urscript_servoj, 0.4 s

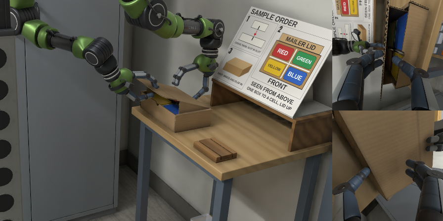R joints -15 37 44 -8 -85 -153, 555 -82 94, -66 1 -75, -73 23 64, 80, tips 0 -49 145, 12 48 147, -12 48 147. L joints -62 -12 100 -24 -68 58, 408 -88 114, 93 -18 -33, -33 0 -94, 19, tips 0 18 145, 12 -17 147, -12 -18 146. Torso joints 735. Base. Camera -434 -1483 706, 50 78 -38, 85 -52 7
servoj([-0.2633, 0.6469, 0.7660, -0.1317, -1.4812, -2.6761]) # right
rq_move(94) # right
set_thumb([0.000, -0.049, 0.145]) # right
set_index([0.012, 0.048, 0.147]) # right
set_middle([-0.012, 0.048, 0.147]) # right
servoj([-1.0840, -0.2008, 1.7442, -0.4180, -1.1832, 1.0119]) # left
rq_move(217) # left
set_thumb([0.000, 0.018, 0.145]) # left
set_index([0.012, -0.017, 0.147]) # left
set_middle([-0.012, -0.018, 0.146]) # left
set_torso([0.735])
set_base([0.000, 0.000, 0.0000])

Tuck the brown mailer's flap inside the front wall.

servoj([-0.2637, 0.6457, 0.7686, -0.1320, -1.4823, -2.6756]) # right
set_index([0.012, 0.048, 0.146]) # right
set_middle([-0.012, 0.048, 0.146]) # right
servoj([-1.1146, -0.2399, 1.7660, -0.4581, -1.1416, 1.0321]) # left
set_thumb([0.000, 0.019, 0.145]) # left
set_index([0.012, -0.017, 0.146]) # left
set_middle([-0.012, -0.017, 0.146]) # left
set_base([0.000, 0.000, 0.0003])
